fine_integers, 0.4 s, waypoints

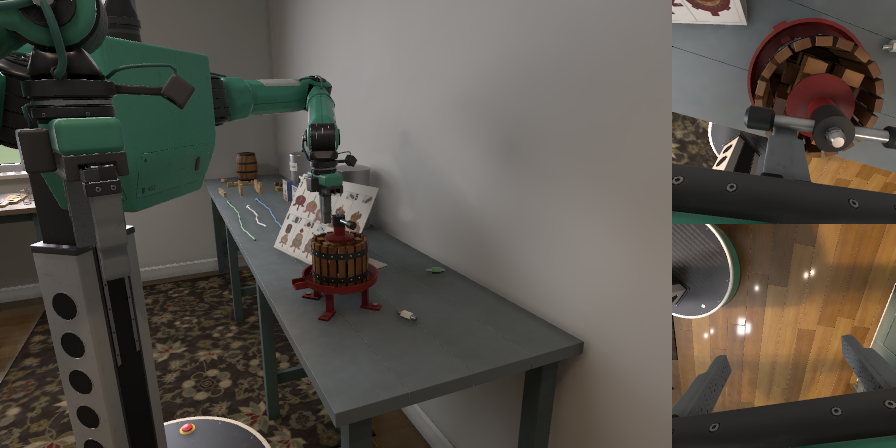R 362 -452 387, 0 0 -100, 81 -58 -1, 110. L 378 271 228, 1 0 -100, 69 -73 0, 0. Base. Camera 683 -772 512, -25 93 -27, 97 25 -3
36190,-45178,38679,-27879,-14367,40,11000,37801,27091,22834,29177,11599,84,0,0,0,0

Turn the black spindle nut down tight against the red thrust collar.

36204,-45205,38660,-27882,-14368,35,11000,38214,27839,22850,29187,11616,87,0,9,0,1
